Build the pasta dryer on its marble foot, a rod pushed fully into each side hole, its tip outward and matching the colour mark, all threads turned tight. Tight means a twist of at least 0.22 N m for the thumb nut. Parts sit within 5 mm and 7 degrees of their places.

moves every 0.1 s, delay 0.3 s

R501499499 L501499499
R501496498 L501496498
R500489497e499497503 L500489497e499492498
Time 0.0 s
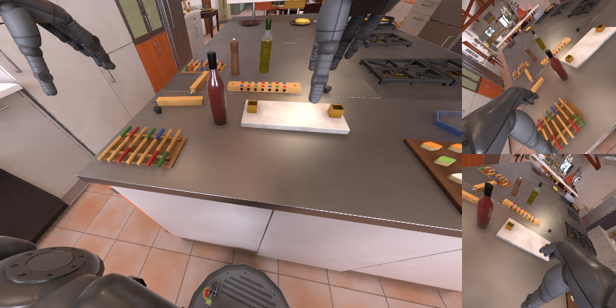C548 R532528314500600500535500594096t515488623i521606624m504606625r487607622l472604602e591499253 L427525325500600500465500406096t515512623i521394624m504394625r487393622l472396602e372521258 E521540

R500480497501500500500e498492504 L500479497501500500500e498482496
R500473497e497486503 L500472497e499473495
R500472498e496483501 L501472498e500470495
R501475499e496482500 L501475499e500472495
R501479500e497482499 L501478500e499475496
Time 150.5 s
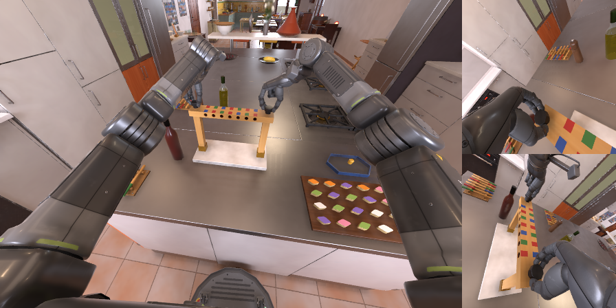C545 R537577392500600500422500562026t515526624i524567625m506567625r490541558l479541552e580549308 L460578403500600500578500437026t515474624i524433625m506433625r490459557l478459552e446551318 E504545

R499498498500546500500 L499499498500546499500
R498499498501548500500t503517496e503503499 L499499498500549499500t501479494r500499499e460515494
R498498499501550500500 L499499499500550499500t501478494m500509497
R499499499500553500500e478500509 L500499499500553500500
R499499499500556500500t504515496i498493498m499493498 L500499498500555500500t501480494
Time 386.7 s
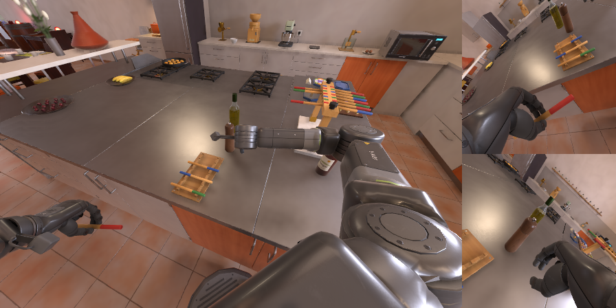C545 R510617374505598518512481598020t515529625i524564626m506565626r490541566l479539560e584571330 L398616291500600500497500400007t515464624i524442625m506442625r490457555l478458551e367550196 E472545

R440518478501508501500e430520505
R441518478500508501500e431519498
R443517478500507501500e432517492
R447515480501507501500e439513488
R460512484501505501500
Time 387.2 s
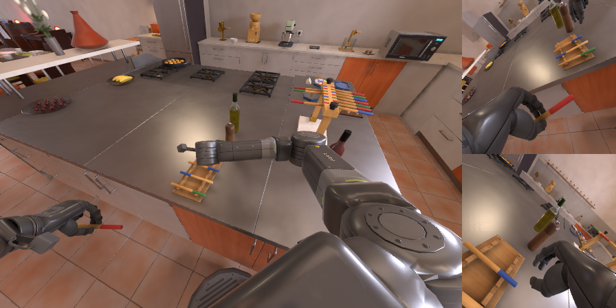C545 R484625365506598518524481595020t515529625i524564626m506565626r490541566l479539560e554582336 L399616290500600500497500400007t515464624i524442625m506442625r490457555l478458551e368550195 E472545

R473508489500503501500
R488503495
hold
hold
hold
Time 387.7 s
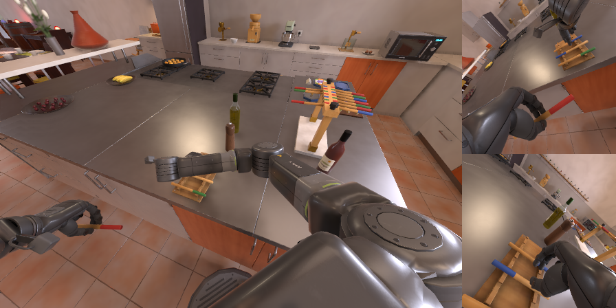C545 R460633356507598518534481592020t515529625i524564626m506565626r490541566l479539560e527588331 L399616290500600500497500400007t515464624i524442625m506442625r490457555l478458551e368550196 E472545

hold
R501511500
R501522500500501500500
R502525500
R501520500
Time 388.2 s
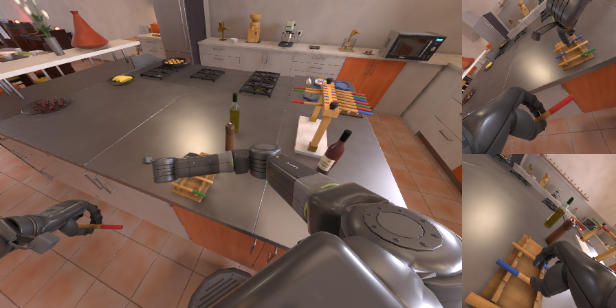C545 R459633356507598518534481592020t515529625i524564626m506565626r490541566l479539560e526588331 L399616291500600500497500400007t515464624i524442625m506442625r490457555l478458551e368550196 E472545

R501512500
R501505499
hold
hold
Rt500504500i500496500m500496500
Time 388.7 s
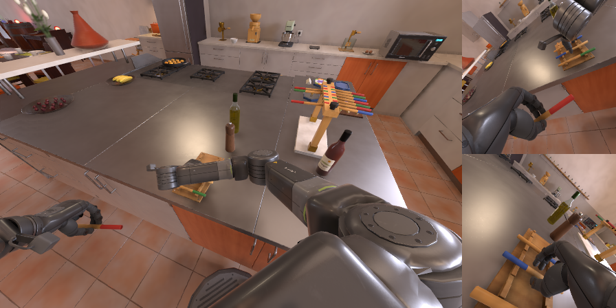C545 R459643356507598518535481592020t515529625i524564626m506565626r490541566l479539560e525593328 L399616290500600500497500400007t515464624i524442625m506442625r490457555l478458551e368550196 E472545

R502500500t500506500i500494500m500494500
Ri500494500m500494500
Rt500505500i500494500m500494500
Rt500501500
Rt500506498i499497498m500497498
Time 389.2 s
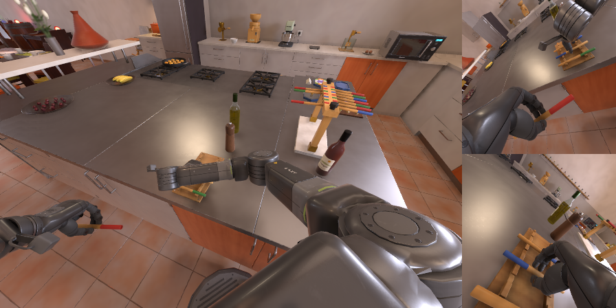C545 R459644356507598518535481592012t515534625i524560626m506560626r490541566l479539560e525593328 L399616291500600500497500400007t515464624i524442625m506442625r490457555l478458551e368550196 E472545

Rt501511496i498496498m499496497r500500498l500500498
Rt501515495i498495498m499495497r500500497l501500497
Ri499494498
Ri499493498r500500497l501501497
Rr499500497
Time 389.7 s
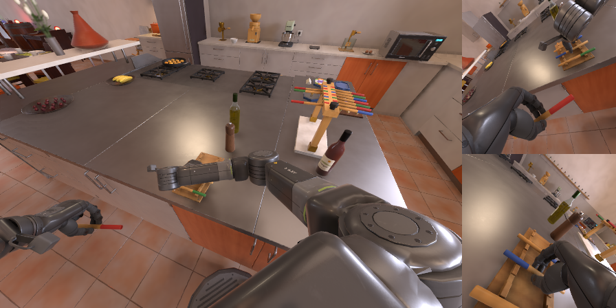C545 R459644356507598518535481592008t515535624i524558626m506558625r490541565l479539559e526593328 L399616291500600500497500400007t515464624i524442625m506442625r490457555l478458551e368550196 E472545

Rl500500498
Rm500494497r500500497l500500498
hold
R501496499r500501497l500501498
R501490499
R503481501
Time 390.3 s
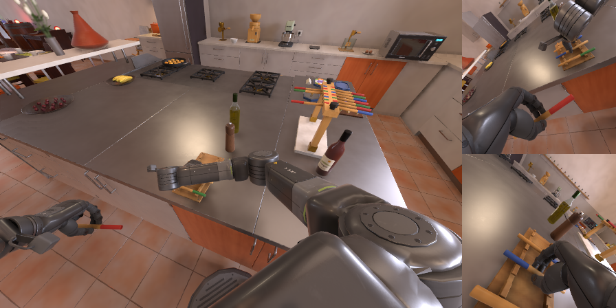C545 R459644356507598518535481592007t515535624i524558626m506558625r490540560l479540554e526593328 L399616291500600500497500400007t515464624i524442625m506442625r490457555l478458551e368550196 E472545

R506471505r500501499l500501499e504485509
R513464512e511480513
R522462521e521479515
R532462530r499501499e530479516
R537462536e535477515
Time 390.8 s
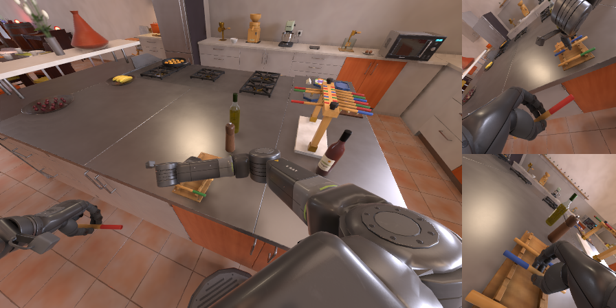C545 R460637357507598518535481592007t515535624i524557626m506558625r490541557l478541552e527591330 L399616291500600500497500400007t515464624i524442625m506442625r490457555l478458551e368550196 E472545

R540461539e537475513
R540461540
R540462539 Lt501488496
R540462539
R539462538
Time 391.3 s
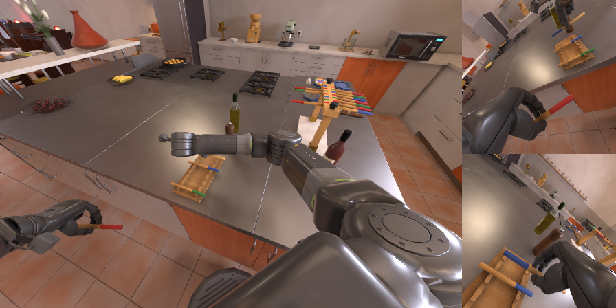C545 R474618372507598518535481592007t515535624i524557626m506558625r490542556l478542551e541579337 L399616290500600500497500400007t515464624i524442625m506442625r490457555l478458551e368550195 E472545

R540462539501500499500e526477502
R540462538e524476501
R540461539e521477500
R539462538
R540464537
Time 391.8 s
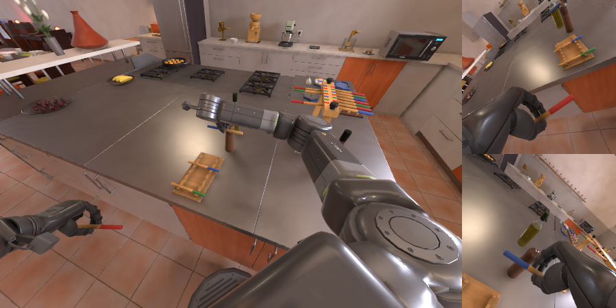C545 R494600392507598517535481592007t515535624i524557626m506558625r489542556l478542551e557568340 L399616290500600500497500400007t515464624i524442625m506442625r490457555l478458551e368550195 E472545

R544469535
R550477532
R555487528500501500500e526492492
R560494525
R563497523
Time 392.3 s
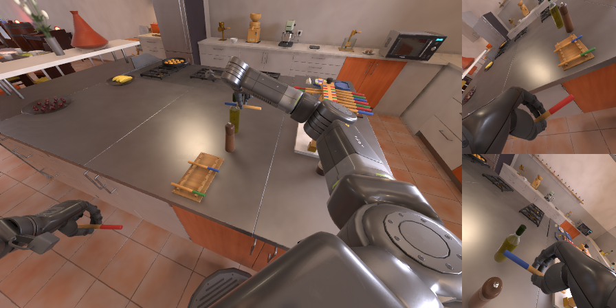C545 R514582411508598518535481592007t515535624i524557626m506558625r489542556l478542551e567559339 L399616290500600500497500400007t515464624i524442625m506442625r490457555l478458551e368550195 E472545

R563499522501500500500
R562499522
R562499523
R562498523e512494494
R562499522
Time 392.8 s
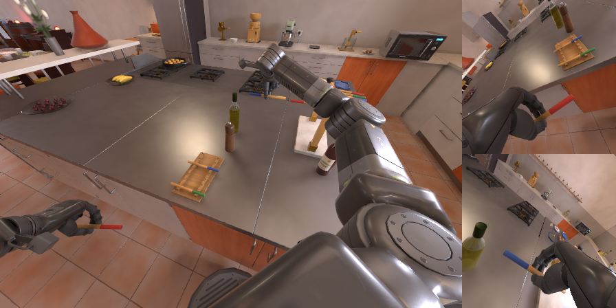C545 R543578425508598517536481592007t515535624i524557626m506558625r489542556l478542551e579556335 L399616290500600500497500400007t515464624i524442625m506442625r490457555l478458551e367550195 E472545

R561498521i499493497m500495498l500500499
R558501521
R549505518
R535512512
R519515507
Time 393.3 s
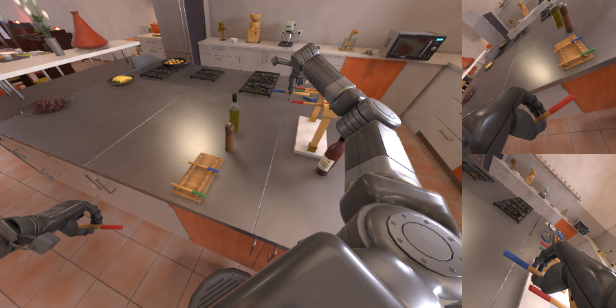C545 R575579437507598517536481592007t515535624i524557626m506558625r489542556l478542551e584555332 L398616290500600500497500400007t515464624i524442625m506442625r490457555l478458551e367550195 E472545

R508514503
R501509500
hold
R499499498
hold
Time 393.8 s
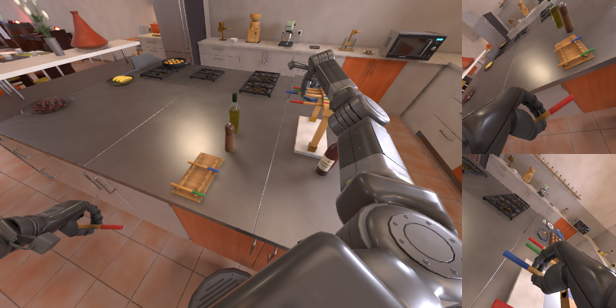C545 R591585444507598518535481592007t515535624i524557625m507558625r489543556l478542551e579554335 L398616290500600500497500400007t515464624i524442625m506442625r490457555l478458551e367550195 E472545

hold
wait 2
R499498498
R498497497
hold
R499498498
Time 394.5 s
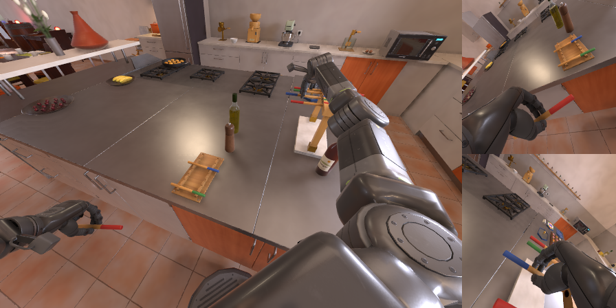C545 R591587444508598518536481591007t515535624i524557625m507558625r489543556l478542551e579555334 L398616290500600500497500400007t515464624i524442625m506442625r490457555l478458551e367550195 E472545

hold
hold
R500498498500501500500
R501498498500502500500
R503499498500503500500
R505499497
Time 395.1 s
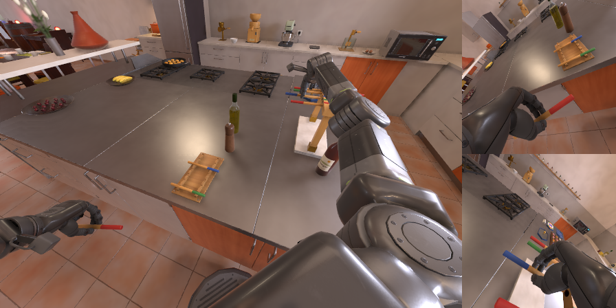C545 R591586443508598518536481591007t515535624i524557625m507558625r489543556l478542551e580555334 L398616290500600500497500400007t515464624i524442625m506442625r490457555l478458551e367550195 E472545

R505498496
R506498496t502514495r500501500
R506498496
R506498496
R506498496
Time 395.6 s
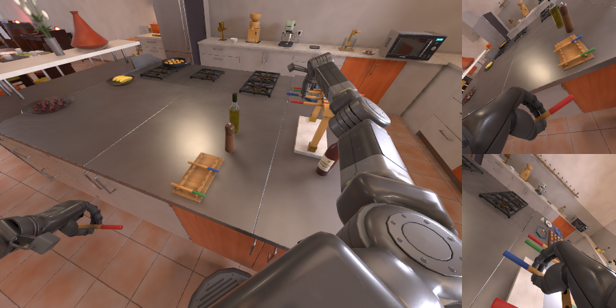C545 R592587443508598517538481590007t515535624i524557625m507558625r489543556l478542551e580555334 L398616290500600500497500400007t515464624i524442625m506442625r490457555l478458551e367550195 E472545

R505498496
R505498496
R505498496
R506498496
R506498496
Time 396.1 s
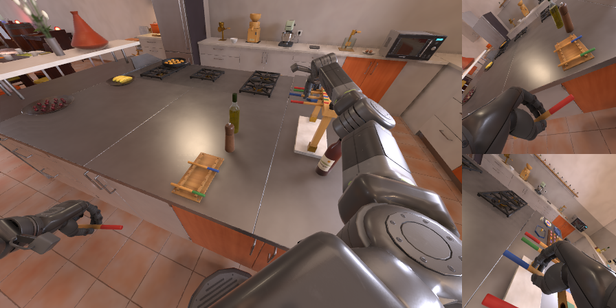C545 R595587442508598517538481590007t515536624i524557625m507558625r490543556l478542551e583556333 L398616290500600500497500400007t515464624i524442625m506442625r490457555l478458551e367550195 E472545

R506498496
R505498496
R504498497
R501498498
R499498499
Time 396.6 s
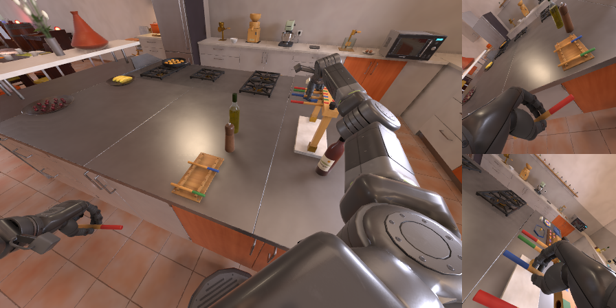C545 R598587440508598517538481590007t515536624i524557625m507558625r490543556l478542551e585556332 L398616290500600500497500400007t515464624i524442625m506442625r490457555l478458551e367550195 E472545

hold
hold
hold
Rt502508498i499496499m499496499
Rt500501500i500499500m500499500
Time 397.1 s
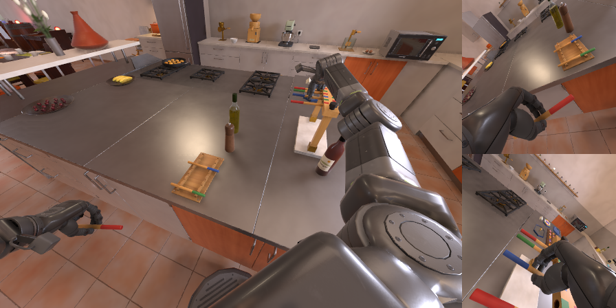C545 R599587440508598517538481590007t515536624i524557625m507558625r490543556l478542551e585556332 L398616290500600500497500400007t515464624i524442625m506442625r490457555l478458551e367550195 E472545

Rt500499500i500501500m500501500
Rt500499500i500501500m500502500
Rt500499500i500502500m500502500
Rt500498500i500503500m500503500
Rt500496500i500505500m500504500r500498502l501499502
Rr500499503l500499503
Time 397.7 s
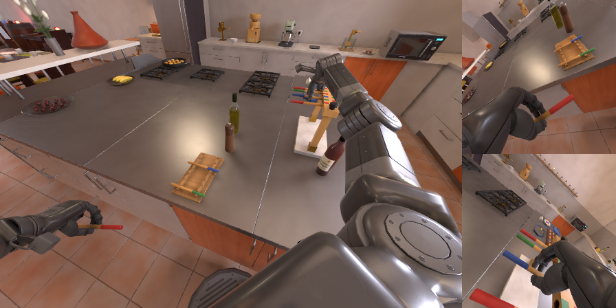C545 R599586440508598517538481590011t515533625i524559626m507560626r490543556l478542551e585556332 L398616290500600500497500400007t515464624i524442625m506442625r490457555l478458551e367550195 E472545

Ri499502500r500498507l501498506
Rr500500504l500500504
Rr500500502l500500502
Rr500500502l500500502
hold
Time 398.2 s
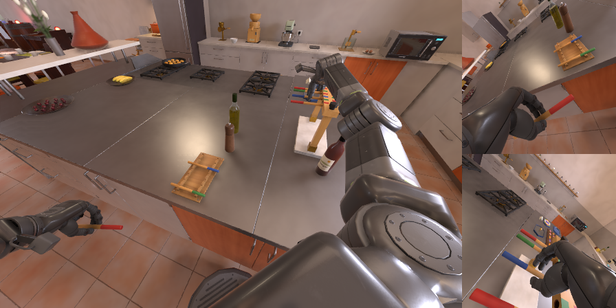C545 R599586440508598517538481590019t515530625i524564626m507564626r490541561l478540555e585556332 L398616290500600500497500400007t515464624i524442625m506442625r490457555l478458551e367550195 E472545

Rr500500502
R499496498r500500502l501500501
R499491498l501500501
R500481498500499500500r500499501
R500468498500497500500r500499501l500500501
R495460496500492500500l500499501
R485459489500484500500
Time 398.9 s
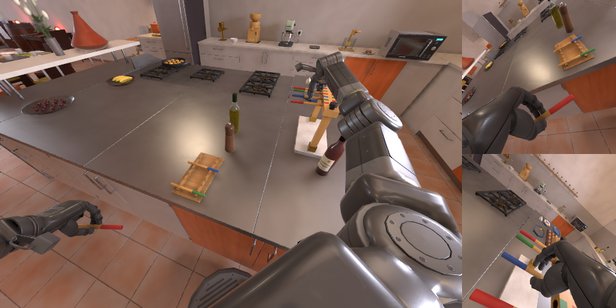C545 R599585440508598517538481590020t515530625i523564626m507564626r490541565l479540559e585556332 L398616290500600500497500400007t515464624i524442625m506442625r490457555l478458551e367550195 E472545

R474467480500477500500e524496486
R460480470500473500500e535505478
R450492463500471500500
R443498459500470500500
R441499459499470501500
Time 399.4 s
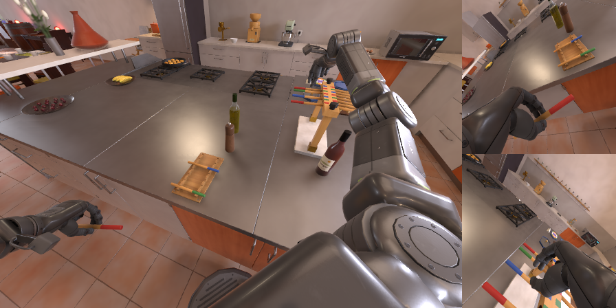C545 R592568435504598519515481597020t515530625i523564626m507564626r490540566l478539560e589550330 L398616290500600500497500400007t515464624i524442625m506442625r490457555l478458551e367550195 E472545

R440499459499470501500
R441500460499470501500
R442500460499470501500
R441500460499469501500
R441499460499469501500e498500503
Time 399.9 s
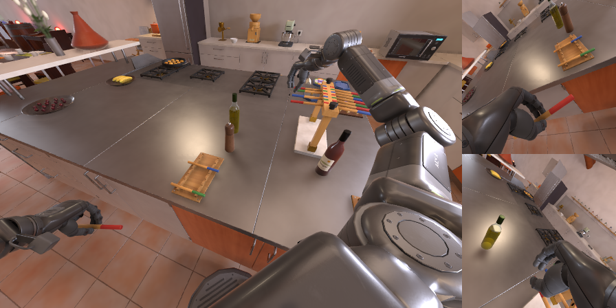C545 R563567416495598519466481592020t515530625i523564626m507564626r490540566l478539560e602554320 L398616290500600500497500400007t515464624i524442625m506442625r490457555l478458551e367550195 E472545

R441499460499470501500
R441499460499470500500
R441500460499470500500
R441500461500470501500
R443502462499470501500
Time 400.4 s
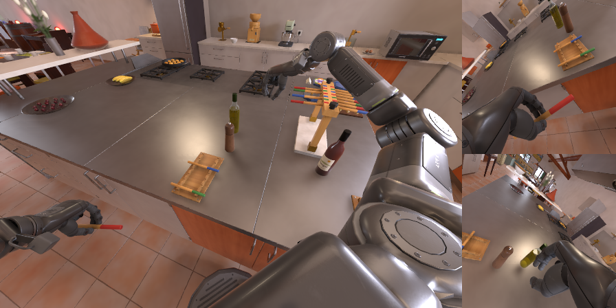C545 R534566396486598513424481563020t515530625i523564626m507564626r490540566l478539560e603555319 L398616290500600500497500400007t515464624i524442625m506442625r490457555l478458551e367550196 E472545

R445507463499470500500e474504519
R448517465500470500500
R453530468500470501500
R458542472499470501500
R461548474499471500500
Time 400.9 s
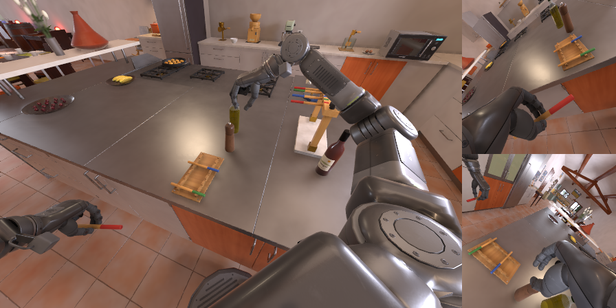C545 R506568377482598504403482516020t515530625i523564626m507564626r490540566l478539560e592558327 L398616290500600500497500400007t515464624i524442625m506442625r490457555l478458551e367550195 E472545

R461549474500471500500
R461549473500471500500
R461549474500471500500
R461549474500471500500e450521508
R460549473500471501500e447519505
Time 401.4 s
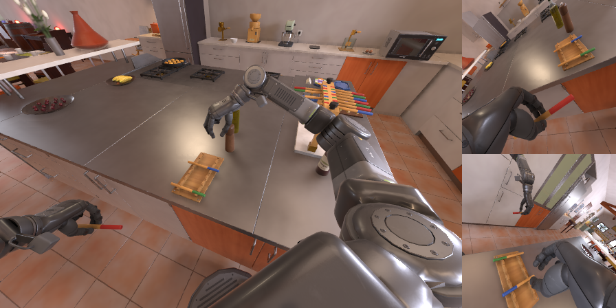C545 R485591362482598493408481466020t515530625i523564626m507564626r490540566l478539560e577568334 L398616290500600500497500400007t515464624i524442625m506442625r490457555l478458551e367550195 E472545

R460548473500471501500e443517501
R461549473501471500500
R463546475501472500500
R468541477501475500500
R477529484500482501500
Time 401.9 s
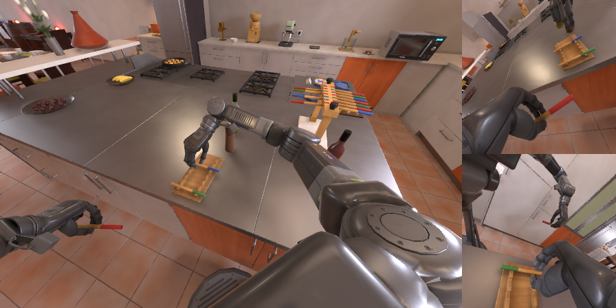C545 R464616349488598485437480425020t515530625i523564626m507564626r490540566l478539560e551579337 L399616290500600500497500400007t515464624i524442625m506442625r490457555l478458551e368550195 E472545

R487517490500489501500
R496507496
R501501499501499500500
hold
R501498500
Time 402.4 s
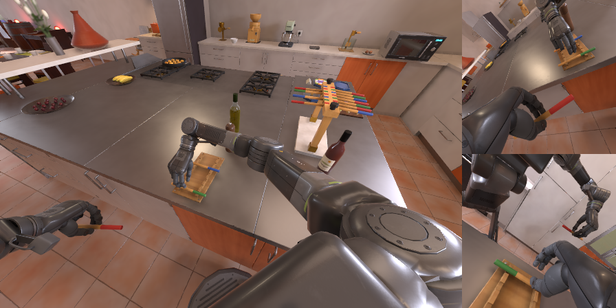C545 R452633340493598481465480408020t515530625i523564626m507564626r490540566l478539560e526584333 L399616290500600500497500400007t515464624i524442625m506442625r490457555l478458551e368550195 E472545

hold
hold
R502499500
hold
R503500500
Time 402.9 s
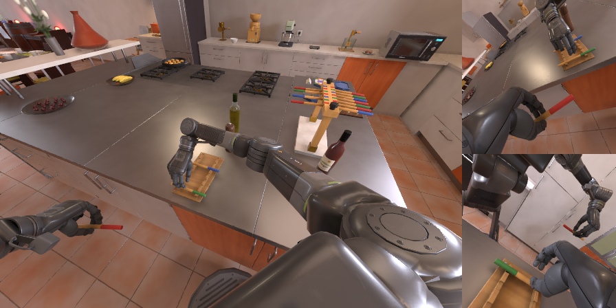C545 R452633340493598482465481408020t515530625i523564626m507564626r490540566l478539560e525584332 L399616290500600500497500400007t515464624i524442625m506442625r490457555l478458551e368550195 E472545

hold
hold
hold
R502511499
R504522498
R504526498
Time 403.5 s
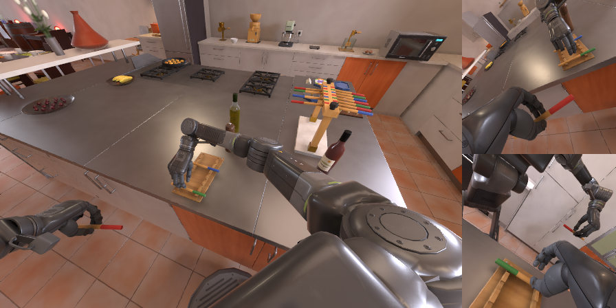C545 R452633340493598482465481408020t515530625i523564626m507564626r490540566l478539560e525584332 L399616290500600500497500400007t515464624i524442625m506442625r490457555l478458551e368550195 E472545

R502520500
R501512500
R501505499
hold
hold
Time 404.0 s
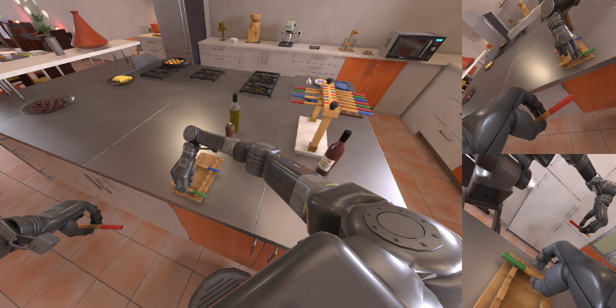C545 R453642340493598482465481408020t515530625i523564626m507564626r490540566l478539560e524587330 L399616290500600500497500400007t515464624i524442625m506442625r490457555l478458551e368550195 E472545

R502499500
Rt500506500i500494500m500494500
hold
Rt500506500i500494500m500493500
Rt500505500i500494500m500493500
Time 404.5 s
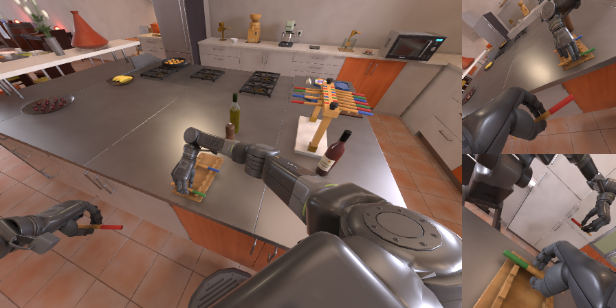C545 R453644340493598482465481408019t515530625i523564626m507564626r490540566l478539560e523588330 L399616290500600500497500400007t515464624i524442625m506442625r490457555l478458551e368550195 E472545

Rt500503499i500498499m500497499
R501500500t501508497i499496498m499496497r500500499l501501499
Rt501514495i499495497m499495496r500500497l501500497
Rt501515495i499494498m499494497l501500497
Rt501513496r500500497l501500497
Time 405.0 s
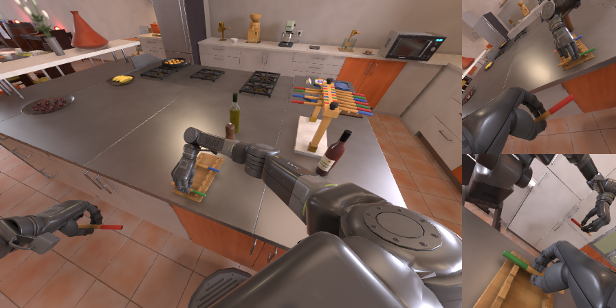C545 R453643340493598482465481408009t515534625i524557626m507557627r490540566l478539560e523588330 L399616290500600500497500400007t515464624i524442625m506442625r490457555l478458551e368550196 E472545

Rr500500497l501501497
Rm500493497
Rr500500497l500500498
Rl500500498
Rm499494497r500501497l500500498
hold
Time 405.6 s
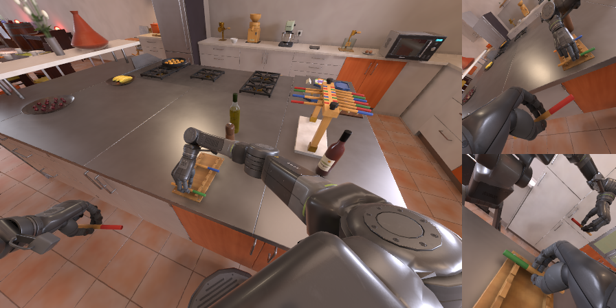C545 R453644340493598482465481408007t515535624i524557625m507557626r490540561l479540554e523588330 L399616290500600500497500400007t515464624i524442625m506442625r490457555l478458551e368550195 E472545

R502500499
Rr500501498l500501499
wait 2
Rt501507498i499497499m500497499
Rt501500500i500499500m500499500r500500501l500499501
Rt500499500i500501500m500501500
Rt500499500i500502500m500502500
Rt500498500i500503500m500503500
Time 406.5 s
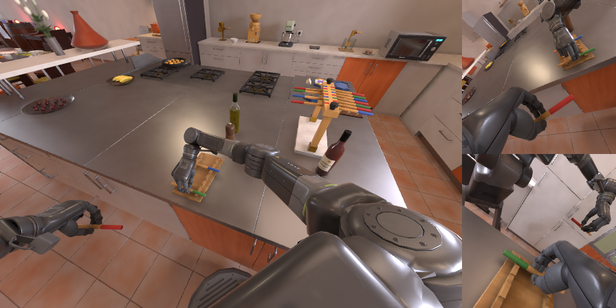C545 R453644340493598482465481408008t515535624i524557626m506558626r490542556l478541551e523588330 L399616290500600500497500400007t515464624i524442625m506442625r490457555l478458551e368550195 E472545

Rt500498500i500503500m500503500
Rt500496500i500505500m500505500r500499502l501500502
Rr500499504l501500503
Rt500498500i500502500
hold
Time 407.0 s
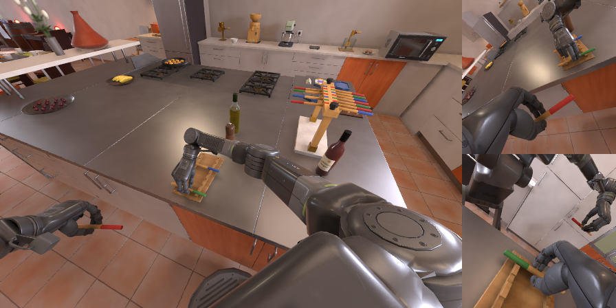C545 R453644340493598482465481408015t515532625i524561626m506561626r490541557l478540552e523588330 L399616290500600500497500400007t515464624i524442625m506442625r490457555l478458551e368550195 E472545

Rr500500502l500500502
hold
Rr500500502
Rr500500502l500500502
Rt500506500i500494500m500494500r500500503l500499503
hold
Rt500506500i500494500m500494500 Lt501489497
Rt500506499i500494499m500493499
